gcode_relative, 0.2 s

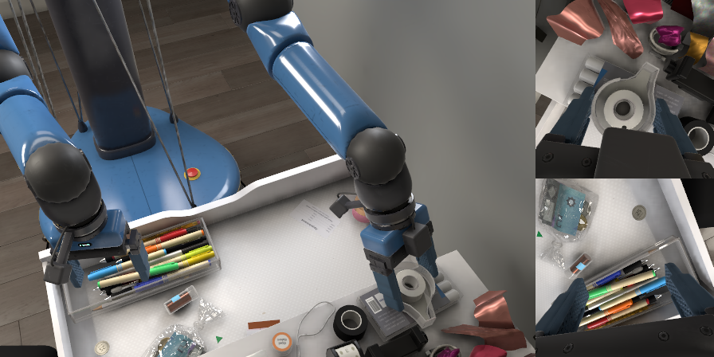R 581 -103 683, 9 4 -99, -33 -94 -7, 94. L 789 308 700, 47 16 -87, 32 -95 0, 73. Camera 1040 -40 1385, -59 26 -77, 40 92 1

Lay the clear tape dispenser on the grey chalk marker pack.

T1 G91 G1 X0.0 Y-0.1 Z0.0
T2 G91 G1 X-0.6 Y0.5 Z-0.3 A-0.1 B-0.1 C0.0 S94.0
